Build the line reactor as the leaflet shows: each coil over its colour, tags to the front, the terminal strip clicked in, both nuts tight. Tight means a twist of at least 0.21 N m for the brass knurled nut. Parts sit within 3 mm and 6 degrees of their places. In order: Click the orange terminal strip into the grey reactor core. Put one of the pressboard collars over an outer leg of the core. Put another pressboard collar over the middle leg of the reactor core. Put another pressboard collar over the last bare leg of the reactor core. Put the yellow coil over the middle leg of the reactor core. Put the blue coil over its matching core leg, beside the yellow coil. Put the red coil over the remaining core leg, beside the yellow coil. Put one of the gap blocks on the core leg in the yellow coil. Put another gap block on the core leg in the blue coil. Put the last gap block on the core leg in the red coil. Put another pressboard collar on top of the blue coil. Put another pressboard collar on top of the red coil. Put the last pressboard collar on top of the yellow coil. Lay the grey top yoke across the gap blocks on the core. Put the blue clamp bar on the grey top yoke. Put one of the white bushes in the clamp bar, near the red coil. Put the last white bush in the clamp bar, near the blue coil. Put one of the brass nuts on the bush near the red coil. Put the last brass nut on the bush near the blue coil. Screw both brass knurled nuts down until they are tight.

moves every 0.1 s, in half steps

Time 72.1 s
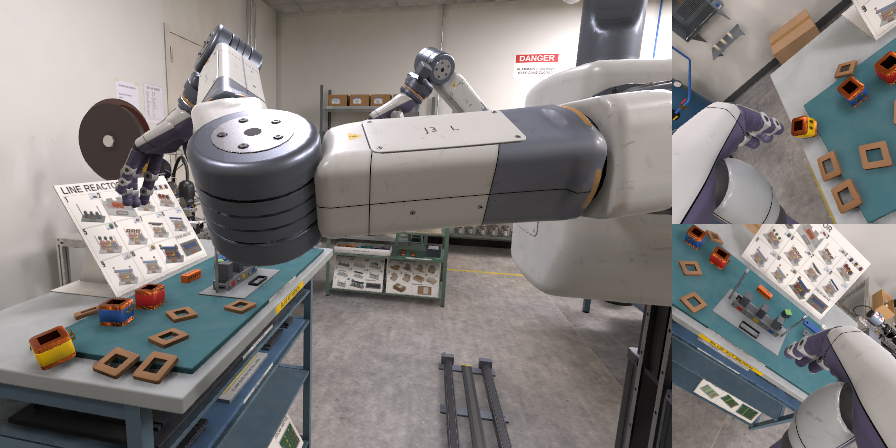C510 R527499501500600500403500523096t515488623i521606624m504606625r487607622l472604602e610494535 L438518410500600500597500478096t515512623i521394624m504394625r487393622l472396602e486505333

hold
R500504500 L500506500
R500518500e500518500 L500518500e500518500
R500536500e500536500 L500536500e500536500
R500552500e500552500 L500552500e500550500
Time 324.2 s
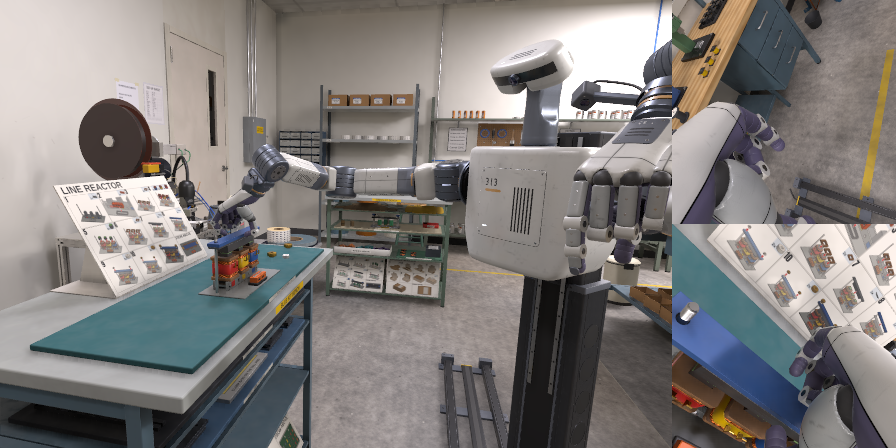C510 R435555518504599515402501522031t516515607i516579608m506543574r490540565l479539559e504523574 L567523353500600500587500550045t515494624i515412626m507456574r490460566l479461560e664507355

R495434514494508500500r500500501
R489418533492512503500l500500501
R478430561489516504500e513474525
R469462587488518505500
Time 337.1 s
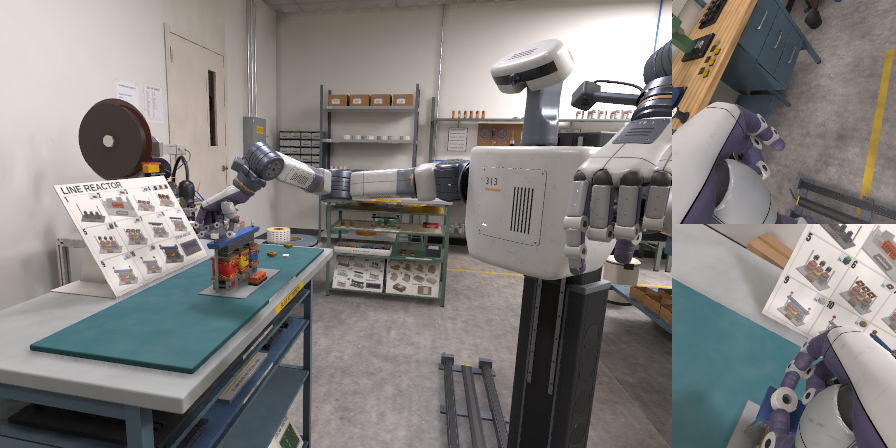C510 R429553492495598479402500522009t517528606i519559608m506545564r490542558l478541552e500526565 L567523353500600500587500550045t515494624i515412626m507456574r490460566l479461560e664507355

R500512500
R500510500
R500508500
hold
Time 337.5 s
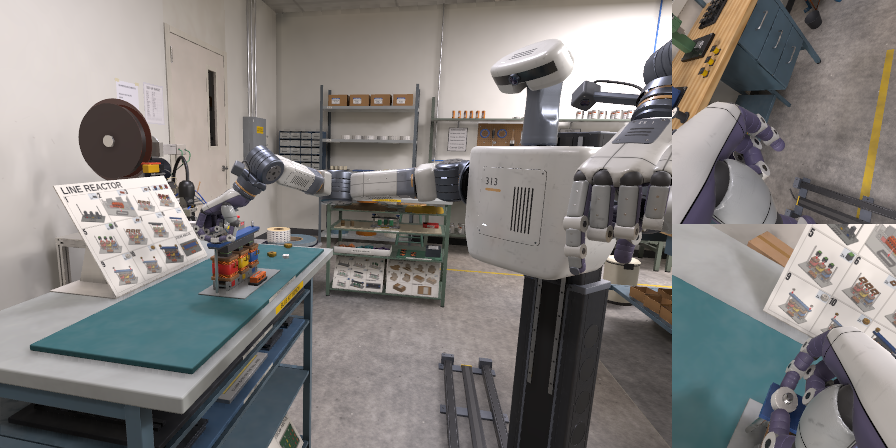C510 R429555492495598479402500522009t517529606i519559608m506545564r490542558l478541552e500526565 L567523353500600500587500550045t515494624i515412626m507456574r490460566l479461560e664507355

hold
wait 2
R499502502
hold
hold
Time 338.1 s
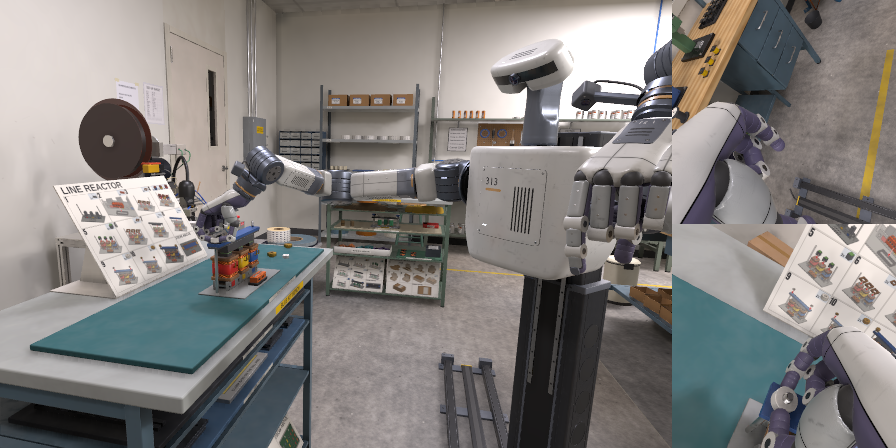C510 R429555492495598479402500522009t517529606i519560608m506545564r490542558l478541552e500526565 L567523353500600500587500550045t515494624i515412626m507456574r490460566l479461560e664507355

Rt500501500i500498499
Rt499500500i500499500
Rt500498500i500502500
Rt499495500i500504500
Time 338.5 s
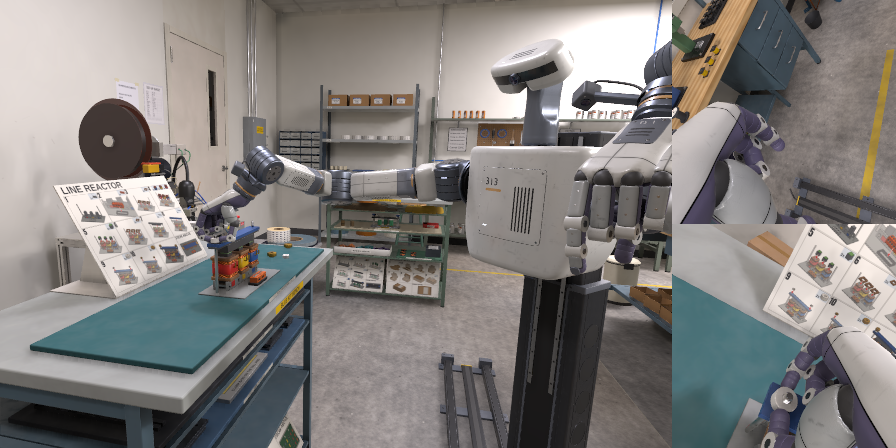C510 R429555492495598479402500522010t517528606i519561608m506545564r490542558l478541552e500526565 L567523353500600500587500550045t515494624i515412626m507456574r490460566l479461560e664507355

Rt499490501i499514499m500499502r500500502l500500502
Rt497483505i497521499m500499505r500498503l500499504
Rt495484505m500499507r500497504
R500502500t498491502i498505500m500500506r500498503l501498503
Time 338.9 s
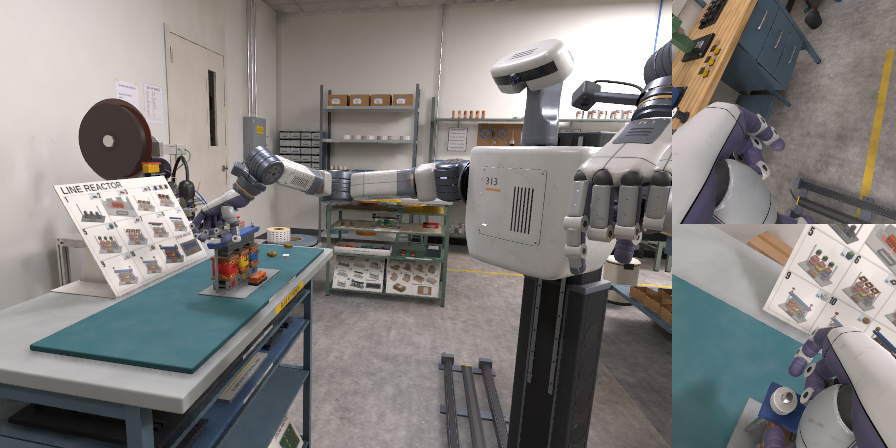C510 R429555492495598479402500522035t514512610i516580607m506543569r490540561l478540556e501527566 L567523353500600500587500550045t515494624i515412626m507456574r490460566l479461560e664507355

Rt500503497m500500504l501499503
Rt502506497i500497501m500500503r500500502l501499503
Rr500500502l500500502
Rt501502499i500499500
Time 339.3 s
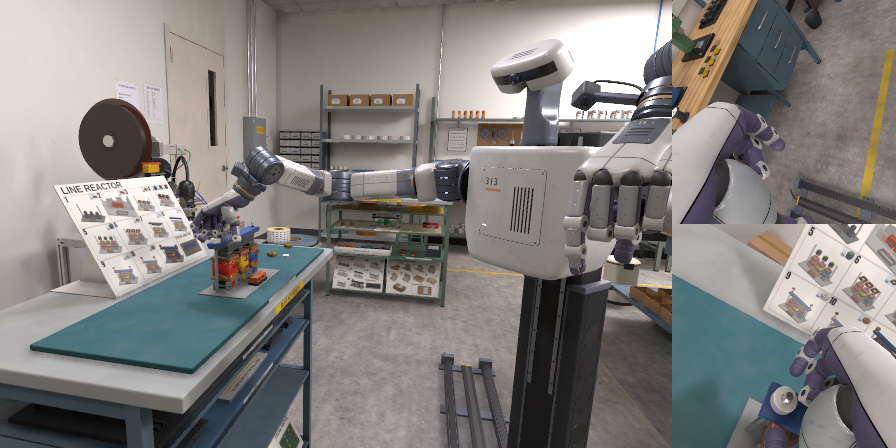C510 R429555492495598479402500522031t515515607i516579608m506543574r490539564l479539559e501527566 L567523353500600500587500550045t515494624i515412626m507456574r490460566l479461560e664507355

R502486501500502500500r500501501
R503462503500504500500r500501501
R515442516500512500500
R536438537500520500500r500501501
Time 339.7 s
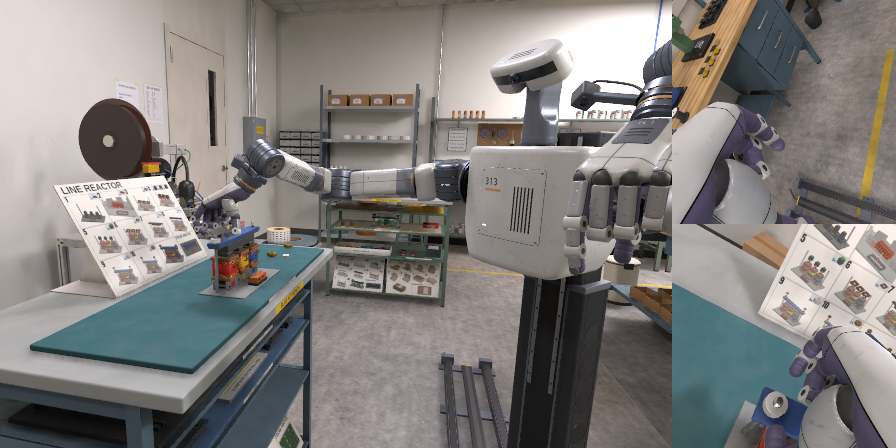C510 R430549493494598479403500525030t516516607i516578607m506543574r490540565l479539559e500525565 L567523353500600500587500550045t515494624i515412626m507456574r490460566l479461560e664507355

R558458561500528500500e522476548
R570488578501530498500
R576516586501532498500
R576530586501532498500
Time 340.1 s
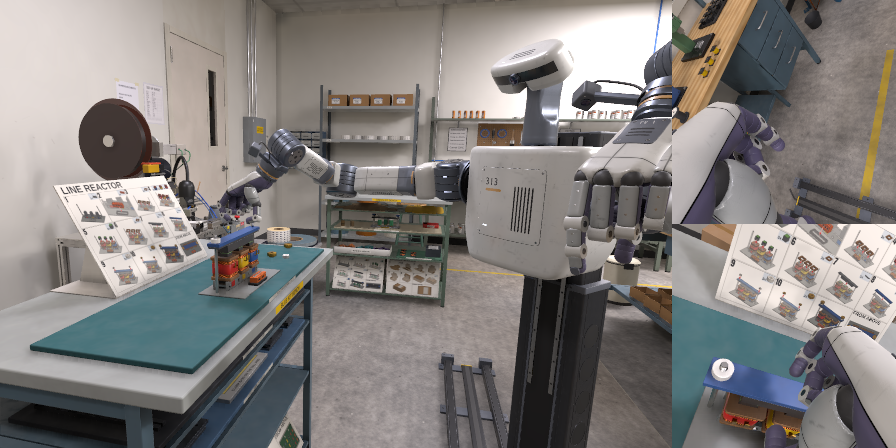C510 R442545507490598481410499543030t516516607i516578607m506543574r490540566l479539559e506522577 L567523353500600500587500550045t515494624i515412626m507456574r490460566l479461560e664507355

R572536585501532498500
R568538589501530498500
R561540594500530497500
R554540599498530499500
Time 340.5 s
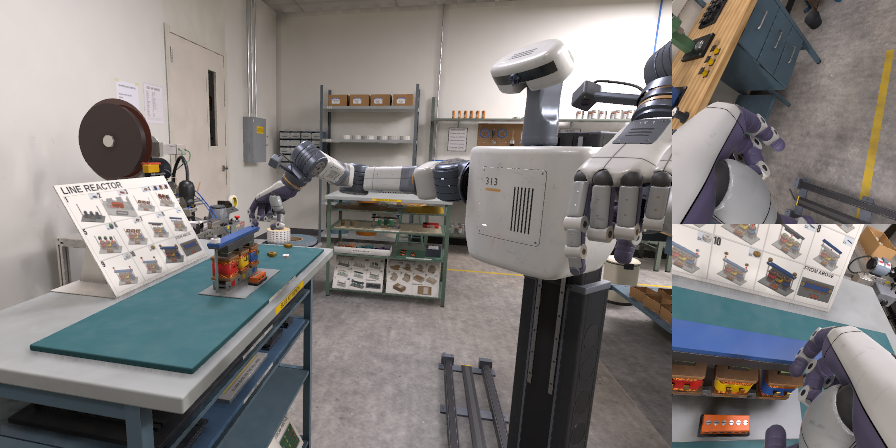C510 R456553526486598483422500562030t516516607i516578607m506543574r490540566l479539559e520521594 L567523353500600500587500550045t515494624i515412626m507456574r490460566l479461560e664507355

R545540601498532499500
R535538605501532498500
R524536606501532498500
R514536608501530498500
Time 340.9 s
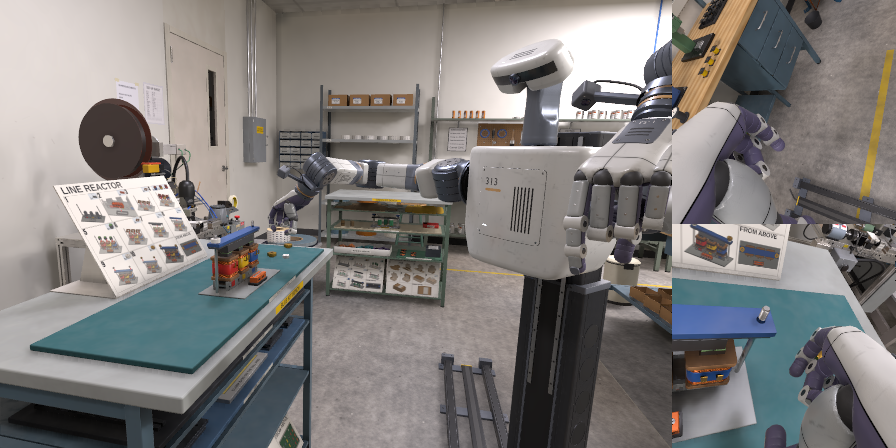C510 R461559544483598486435500576030t516516607i516578607m506543574r490540566l479539559e530517602 L567523353500600500587500550045t515494624i515412626m507456574r490460566l479461560e664507355

R507536610500532500500
R504538610500532500500
R504538607500530500500
R501540605500530500500e539486519
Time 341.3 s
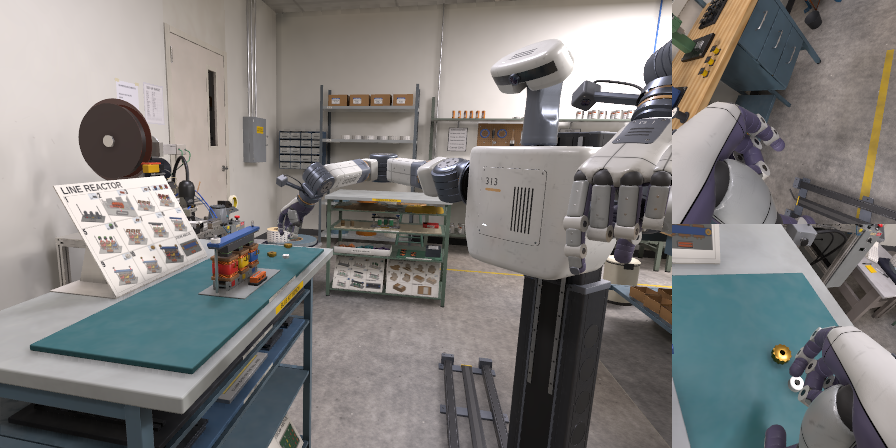C510 R462566565481598489452500588030t516516607i516578607m506543574r490540566l479539559e540512608 L567523353500600500587500550045t515494624i515412626m507456574r490460566l479461560e664507355

R500538591500526500500
R500538569500522500500
R503528542501514498500
R501516520
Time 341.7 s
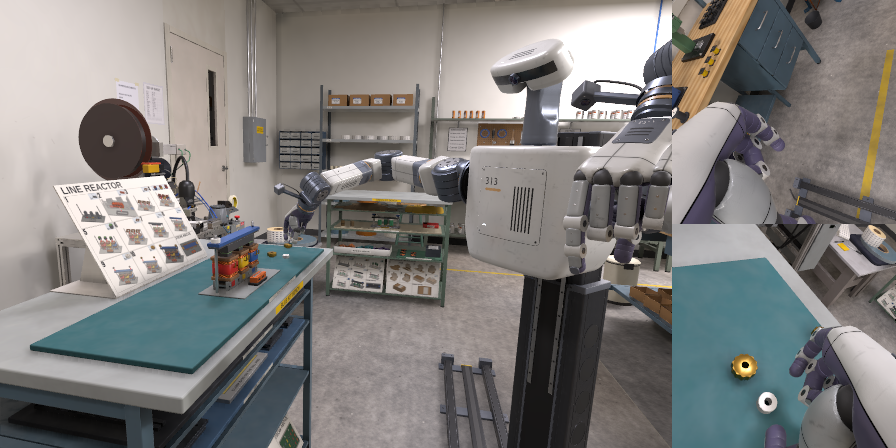C510 R462573579480598492465501594030t516516607i516578607m506543574r490540566l479539559e545510610 L567523353500600500587500550045t515494624i515412626m507456574r490460566l479461560e664507355

hold
hold
hold
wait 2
R500500497
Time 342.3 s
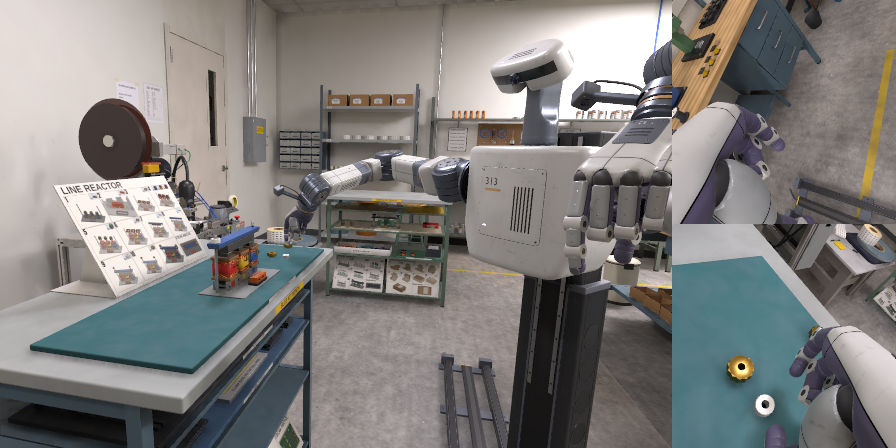C510 R462574580480598493466500594030t516516607i516578607m506543574r490540566l479539559e545510610 L567523353500600500587500550045t515494624i515412626m507456574r490460566l479461560e664507355

hold
hold
hold
R493516505t501504499i501495500
R488536508500502503500t500503500i500497500
